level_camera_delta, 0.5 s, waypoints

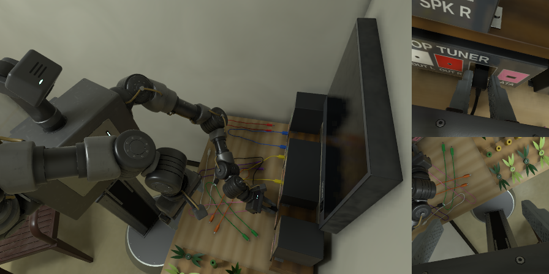R -134 617 223, 0 100 0, -56 0 -83, 110. L 149 1030 347, 74 64 -22, -29 0 -96, 23. Base. Camera 1084, -11 80 59, 99 13 0

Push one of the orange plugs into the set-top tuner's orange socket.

R499500500 L478482505500502500505 B500500500
